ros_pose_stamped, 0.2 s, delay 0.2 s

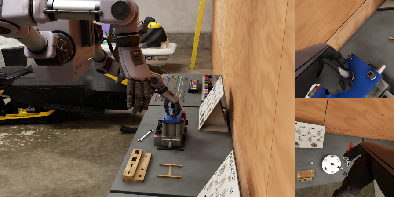R 376 -456 1452, -40 23 -89, 71 -54 -46, 96, tips 15 -12 123, 26 105 124, 5 106 125, -16 106 122, -40 102 103. L 401 523 995, 1 0 -100, -96 27 -1, 28, tips 15 -26 124, 22 -68 125, 5 -68 125, -11 -40 66, -27 -38 59. Base. Camera 574 -1330 1753, -16 93 -33, 99 16 -2
right_pose: {position: {x: 0.3765, y: -0.4560, z: 1.4517}, orientation: {x: -0.867, y: -0.438, z: 0.129, w: 0.199}}
right_gripper: {position: 0.0960}
right_thumb: {thumb_x: 0.0151, thumb_y: -0.0121, thumb_z: 0.1231}
right_index: {index_x: 0.0259, index_y: 0.1054, index_z: 0.1244}
right_middle: {middle_x: 0.0050, middle_y: 0.1063, middle_z: 0.1253}
right_ring: {ring_x: -0.0161, ring_y: 0.1062, ring_z: 0.1217}
right_little: {little_x: -0.0397, little_y: 0.1020, little_z: 0.1032}
left_pose: {position: {x: 0.4011, y: 0.5235, z: 0.9948}, orientation: {x: -0.604, y: 0.797, z: -0.003, w: 0.001}}
left_gripper: {position: 0.0275}
left_thumb: {thumb_x: 0.0149, thumb_y: -0.0256, thumb_z: 0.1241}
left_index: {index_x: 0.0224, index_y: -0.0682, index_z: 0.1254}
left_middle: {middle_x: 0.0050, middle_y: -0.0681, middle_z: 0.1252}
left_ring: {ring_x: -0.0113, ring_y: -0.0405, ring_z: 0.0656}
left_little: {little_x: -0.0270, little_y: -0.0375, little_z: 0.0595}
base: {forward: 0.0000, left: 0.0000, turn_left: 0.000}

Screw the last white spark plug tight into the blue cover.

right_pose: {position: {x: 0.3766, y: -0.4560, z: 1.4516}, orientation: {x: -0.867, y: -0.438, z: 0.129, w: 0.199}}
right_thumb: {thumb_x: 0.0150, thumb_y: -0.0120, thumb_z: 0.1231}
left_pose: {position: {x: 0.4007, y: 0.5243, z: 0.9945}, orientation: {x: -0.566, y: 0.824, z: 0.000, w: -0.002}}
left_gripper: {position: 0.0204}
left_thumb: {thumb_x: 0.0149, thumb_y: -0.0307, thumb_z: 0.1241}
left_index: {index_x: 0.0224, index_y: -0.0632, index_z: 0.1254}
left_middle: {middle_x: 0.0050, middle_y: -0.0631, middle_z: 0.1252}
left_ring: {ring_x: -0.0114, ring_y: -0.0405, ring_z: 0.0657}
left_little: {little_x: -0.0271, little_y: -0.0375, little_z: 0.0588}
